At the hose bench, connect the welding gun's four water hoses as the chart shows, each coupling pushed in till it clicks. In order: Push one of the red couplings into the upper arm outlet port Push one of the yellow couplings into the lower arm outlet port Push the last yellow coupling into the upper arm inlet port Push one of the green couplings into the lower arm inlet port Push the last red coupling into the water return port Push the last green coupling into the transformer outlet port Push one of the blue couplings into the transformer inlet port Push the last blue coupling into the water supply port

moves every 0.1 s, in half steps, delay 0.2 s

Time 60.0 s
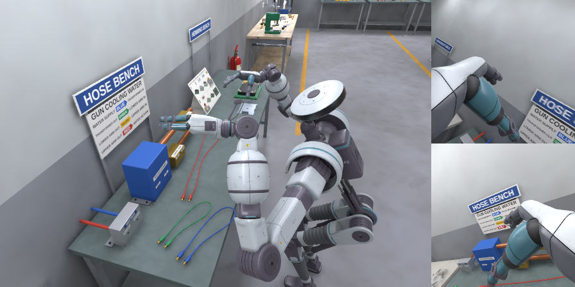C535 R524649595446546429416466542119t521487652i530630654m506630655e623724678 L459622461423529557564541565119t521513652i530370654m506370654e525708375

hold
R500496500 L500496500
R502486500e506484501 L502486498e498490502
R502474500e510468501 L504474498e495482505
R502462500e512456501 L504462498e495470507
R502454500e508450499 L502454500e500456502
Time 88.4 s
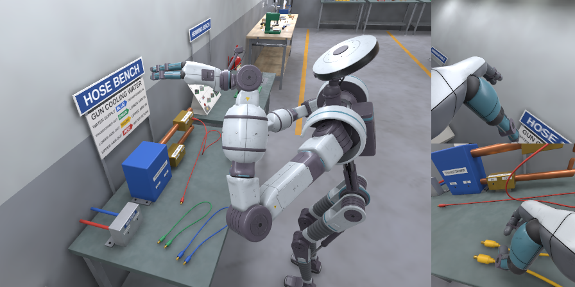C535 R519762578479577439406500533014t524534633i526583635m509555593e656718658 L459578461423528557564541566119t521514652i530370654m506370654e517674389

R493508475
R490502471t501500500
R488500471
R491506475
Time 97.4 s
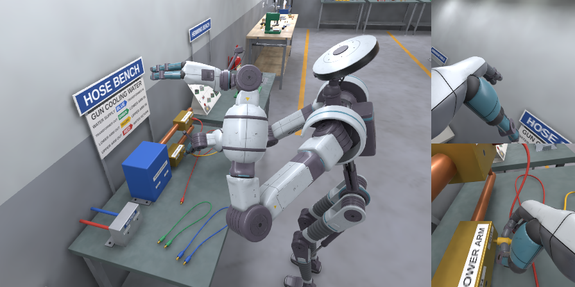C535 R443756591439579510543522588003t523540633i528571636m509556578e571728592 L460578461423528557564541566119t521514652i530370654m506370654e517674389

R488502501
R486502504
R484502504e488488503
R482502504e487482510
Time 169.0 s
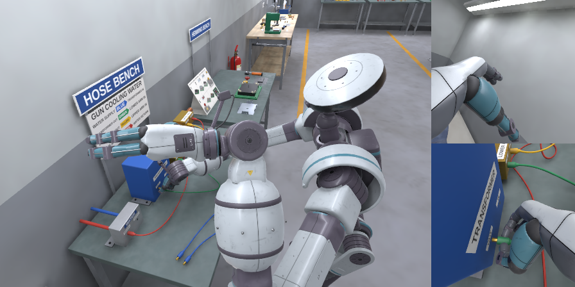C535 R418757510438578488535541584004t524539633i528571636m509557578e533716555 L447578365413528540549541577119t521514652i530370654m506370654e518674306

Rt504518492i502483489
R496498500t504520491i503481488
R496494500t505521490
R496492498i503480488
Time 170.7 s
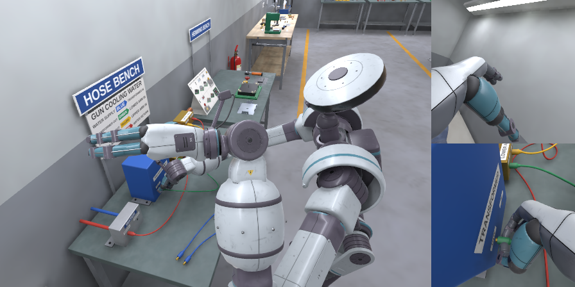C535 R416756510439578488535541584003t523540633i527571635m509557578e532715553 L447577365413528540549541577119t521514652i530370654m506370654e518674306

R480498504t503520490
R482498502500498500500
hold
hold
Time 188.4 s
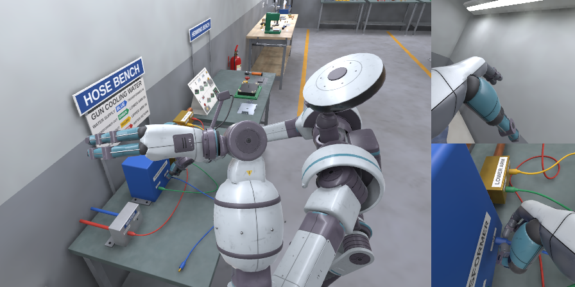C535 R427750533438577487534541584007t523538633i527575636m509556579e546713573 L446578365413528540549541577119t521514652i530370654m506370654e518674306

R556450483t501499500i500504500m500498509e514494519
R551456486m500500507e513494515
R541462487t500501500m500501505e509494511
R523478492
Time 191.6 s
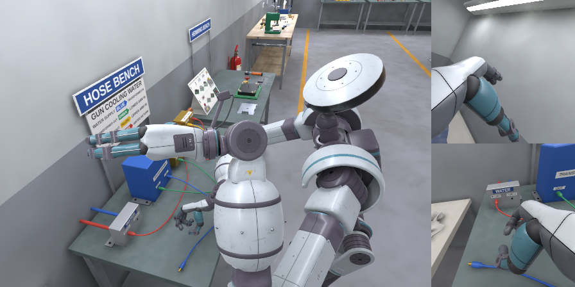C535 R456747424470577444413503550014t524534633i526583635m509554593e528712551 L446578365413529540549541577119t521514652i530370654m506370654e518673306

R507542462500492502500
R502522480
R501510494
hold
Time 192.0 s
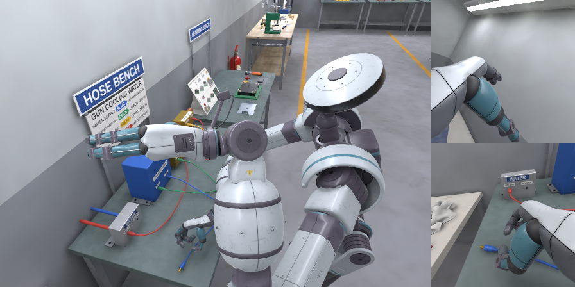C535 R458756416472577442411501545014t524534633i526583635m509554593e529717545 L447578365413528540549541577119t521514652i530370654m506370654e518673306

hold
R493510487
R484520475e492506473
R481524464e491506465
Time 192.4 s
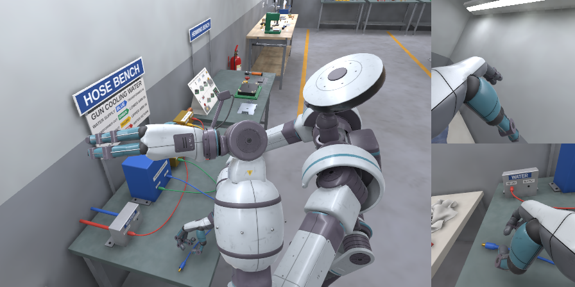C535 R458756416472577442411501545014t524534633i526583635m509554593e529717544 L447578365413528540549541577119t521514652i530370654m506370654e518674306

R481524466e491506465
R484528471e497512470
R488532477e500514476
R493528485
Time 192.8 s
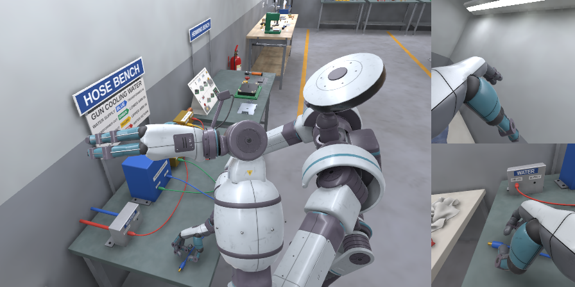C535 R454761409472577442411501545014t524534633i526583635m509554593e527719536 L446578365413529540549541577119t521514652i530370654m506370654e518674306

R497524494
R498514498500498502500
hold
R500500500500500500500
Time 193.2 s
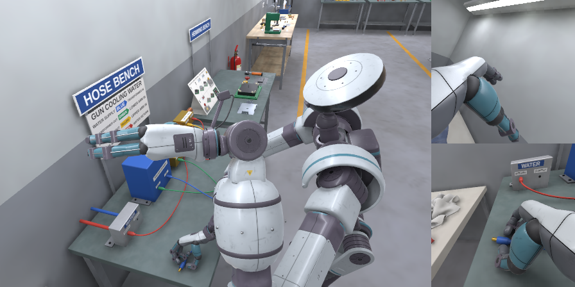C535 R452767406472577442411501545014t524534633i526583635m509554592e527721534 L447578365413528540549541577119t521514652i530370654m506370654e518674306

R500502500
Rm500501501
Rt500502500i500497500m500500501
R498500498t500504500i500495500
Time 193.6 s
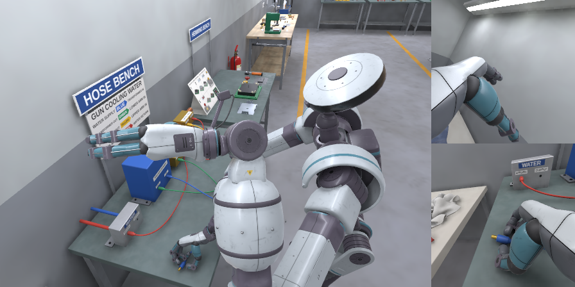C535 R452767406472577442410501544014t524534633i526583635m509554592e527721534 L447578365413528540549541577119t521514652i530370654m506370654e518674306

Rt500504500
Rt500503500i500495500
Rt500502500i500495500
Ri501495500
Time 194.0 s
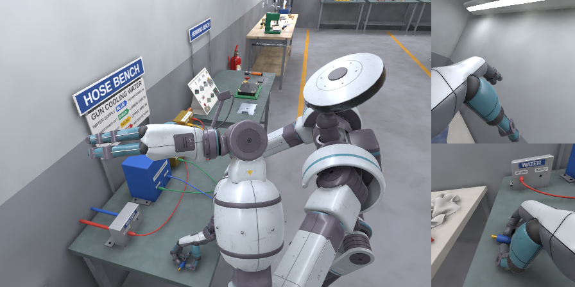C535 R452767406472577442410501544007t524538633i526577635m509554593e527721533 L447578365413528540549541577119t521514652i530370654m506370654e518674306

Rt500502500i500501500
Rt500500499i500499499
Rt501503498i501495498m500500498
Rt501506497i502491497m500499496
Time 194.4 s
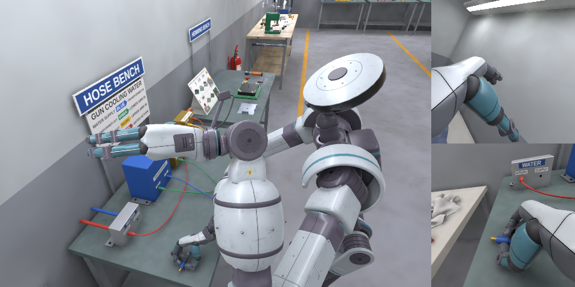C535 R452767406472577442410501544005t524539633i527576635m509554593e527721533 L447578365413528540549541577119t521514652i530370654m506370654e518674306

Rt501508497i502491496
Ri501492497m500500496
Rm500500496
R500492500t501508497m500500496
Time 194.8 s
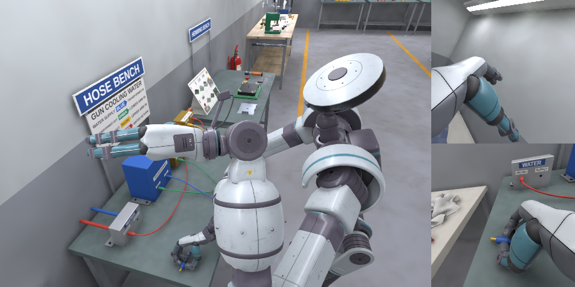C535 R452767406472577442410501544003t524540632i528572634m509553589e527721533 L447578365413528540549541577119t521514652i530370654m506370654e518674306

R500476500m500500496e492488503
R500458500e485480507
R498444502m500500496e483476507
R500452500e488480505
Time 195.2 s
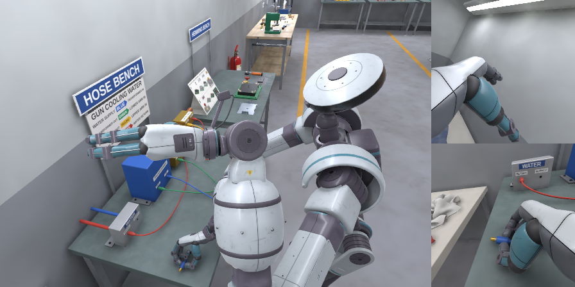C535 R452764406472577442410501544003t524540633i527572635m509554584e526719534 L447578365413528540549541577119t521514652i530370654m506370654e518674306

R500474500
Rm500501498
R500502500
hold
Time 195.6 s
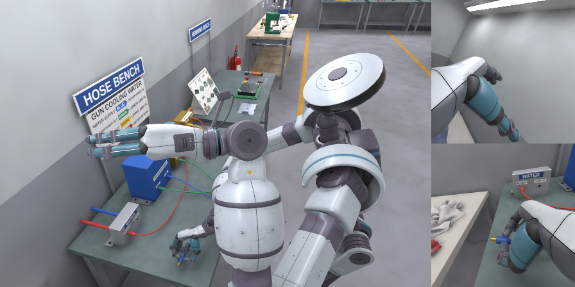C535 R452756406472577442410501544003t524540633i527572635m509553581e524717535 L447578365413528540549541577119t521514652i530370654m506370654e518674306

Rm500502499
R500498502t501510497i501491496m500501500
R491484509498510496500t502516493i503485492
R480466522499520492500t503520490i504481489
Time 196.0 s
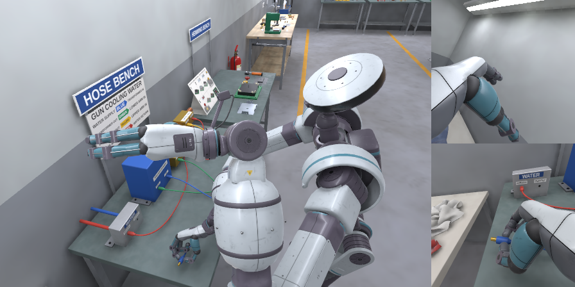C535 R452756406472577442410501544004t524540633i527572635m509556579e524716535 L447578365413528540549541577119t521514652i530370654m506370654e518674306

R471454530499530490500t503520490e485486485
R467450535497534488500t503521490i504481489e482484480
R467452535495536488500m500500499e484488477
R469458535495536488500e488492475
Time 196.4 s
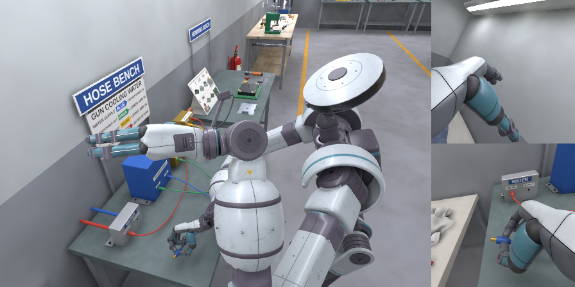C535 R447747412467578446421508560002t523541633i527571635m509555579e522715532 L447578365413528540549541577119t521514652i530370654m506370654e518674306

R471466536495538488500e488494473
R475476536495538488500
R477486534495538490500
R477492532493536489500
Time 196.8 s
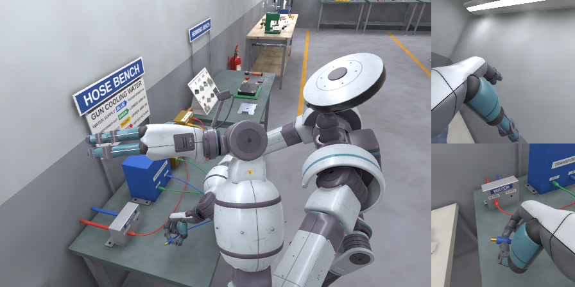C535 R440740421460579453443519580002t523541633i527571635m509555578e520714528 L447578365413528540549541577119t521514652i530370654m506370654e518674306

R479500530493536491500e500508472
R481502532493538491500e500508474
R481502533491538491500e500508474
R481504531489536491500e502512474
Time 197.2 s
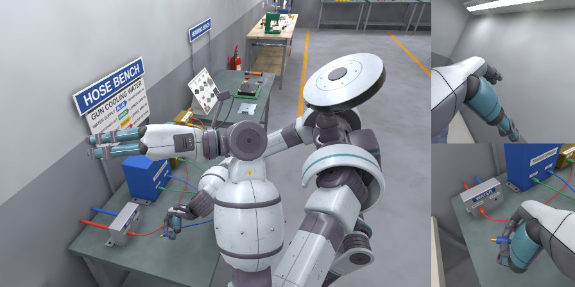C535 R436739427454579459464526590002t523541633i527571635m509555578e520716522 L447578365413528540549541577119t521514652i530370654m506370654e518673306

R481504531489536493500e502512476
R481504532490536495500e502510476
R481504532490536495500e504510476
R481504533488536495500e497498486
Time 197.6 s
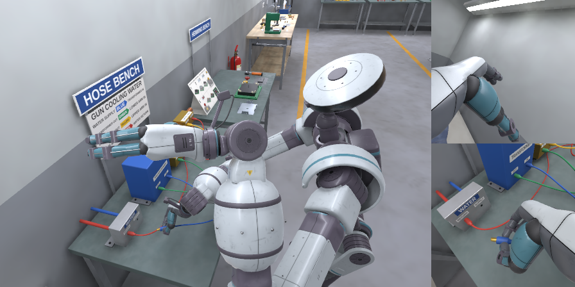C535 R431740435448578466494536593002t523541633i527571635m509555578e521719518 L446578365413528540549541577119t521514652i530370654m506370654e518674306

R475514536488538497500t505521489e490486499
R465518539488536499500e486480505
R452532544488534499500e490486501
R442544545488530499500e490484499
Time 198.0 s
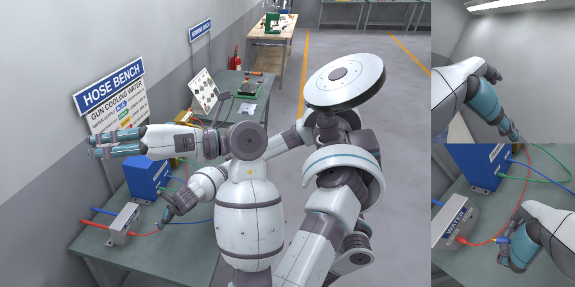C535 R426743442442577473516544588002t523541633i527571635m509555578e520717516 L447578365413528540549541577119t521514652i530370654m506370654e518674306

R440550541492522499500e488482499
R445544533494516499500e491488493
R458538524496510500500e497496490
R468526517498506502500
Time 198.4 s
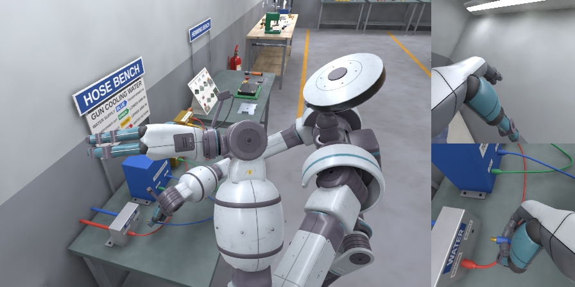C535 R412754452439576479533549580002t524541633i527571635m509555578e518714515 L446578365413529540549541577119t521514652i530370654m506370654e518674306

R481514510
hold
hold
hold
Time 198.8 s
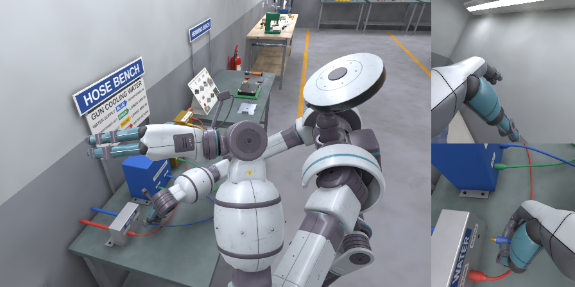C535 R409757454438575479534550580002t524541633i527571635m509555578e517714514 L447578365413528540549541577119t521514652i530370654m506370654e518674306

hold
R498500500
R490500505e494490501
R479500508498502500500e488482501
R475498510e486478501
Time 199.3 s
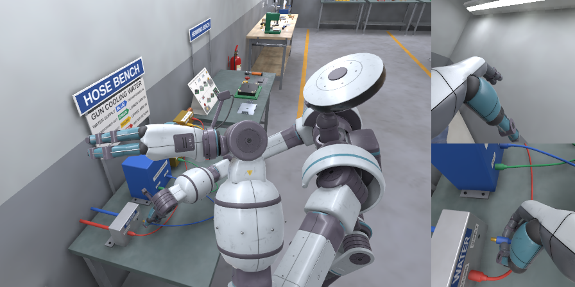C535 R408756454437575479534550580002t524541633i527571635m509555578e517713514 L447578365413528540549541577119t521514652i530370654m506370654e518674306

R479502508e488480499
R488498505e492486501
hold
hold
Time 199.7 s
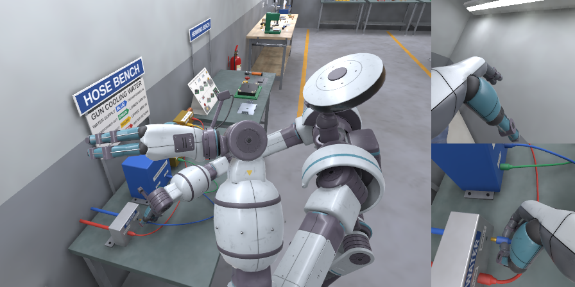C535 R404756456437575479535551579002t524541633i527571635m509555578e514709514 L446578365413528540549541577119t521514652i530370654m506370654e518673306

hold
R494500501
R490500503e494488499
R490498503500498500500e492484501
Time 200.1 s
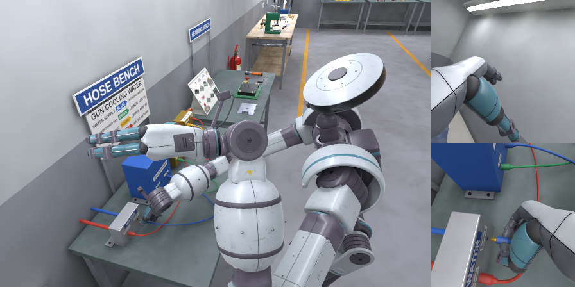C535 R404757456437575479535551579002t524541633i527571635m509555578e514709514 L447578365413528540549541577119t521514652i530370654m506370654e518674306

R490498503e492486501
R490500503e492490499
R490500503e492490497
hold
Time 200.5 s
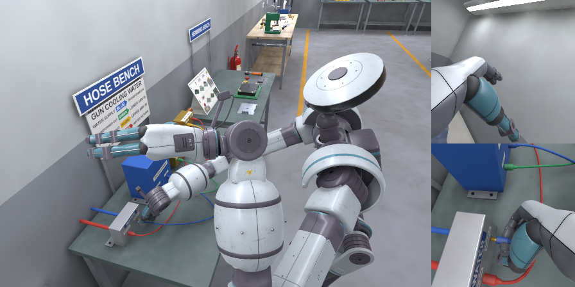C535 R401756456438575479534551579002t524541633i527571635m509555578e513706514 L447578365413528540549541577119t521514652i530370654m506370654e518674306

hold
hold
hold
R494500501
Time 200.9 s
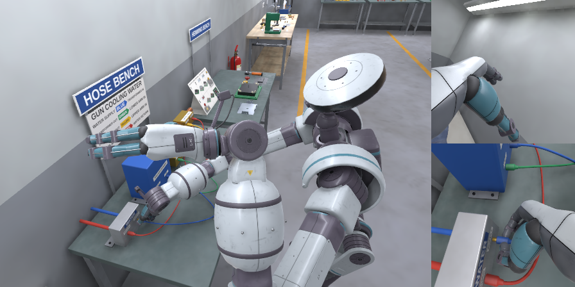C535 R401756457438575479534551579002t524541633i527571635m509555578e513705514 L447578365413528540549541577119t521514652i530370654m506370654e518674306

R492500503
R490500503e492488497
R488500503e492484497
R488500505e492486497
R486500505e492488495
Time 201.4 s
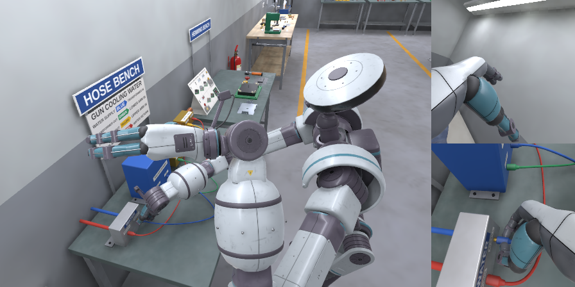C535 R400756457438575479534551579002t523541633i527572635m509555578e512703514 L447578365413528540549541577119t521514652i530370654m506370654e518674306

R484502505e492488495
R482502504e492488495
R481502506e490486495
R483502507
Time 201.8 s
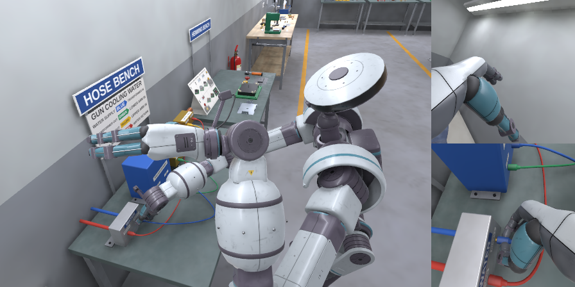C535 R399756457437575479534551579002t523541633i527572635m509555578e511702514 L447577365413528540549541577119t521514652i530370654m506370654e518674306

R483502507
hold
hold
hold
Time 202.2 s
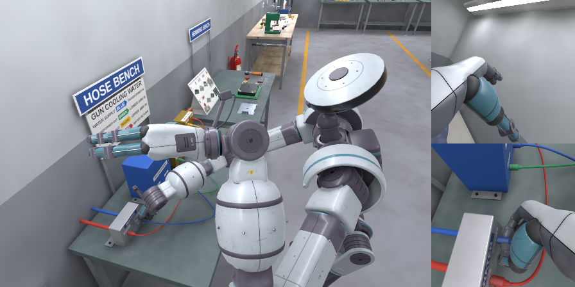C535 R398756458437575479534551579002t522541632i527572635m509555578e510701514 L447577365413528540549541577119t521514652i530370654m506370654e518674306

R483502507
R481502506
R479502506t505521490
R477502508e491484491
Re493484493
R481504506
